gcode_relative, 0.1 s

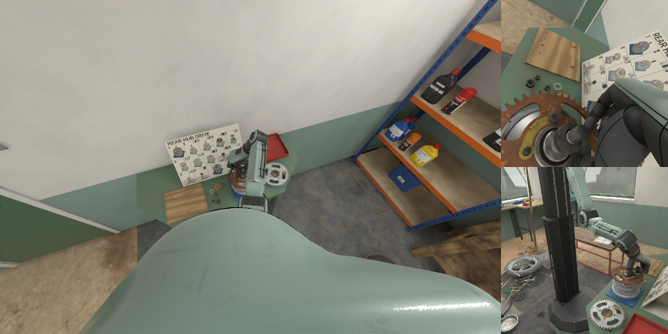R 622 -81 142, -3 -8 -100, 31 95 -9, 5, tips 22 39 128, 24 73 131, 8 52 88, -13 49 79. Base. Head -14 58. Camera 97 -17 993, 52 -13 -84, -24 -97 0

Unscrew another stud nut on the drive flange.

G91 G1 X0.0 Y0.0 Z0.0 A0.0 B0.0 C0.0 S4.2
M100 (ring) 0.0 -0.1 1.0
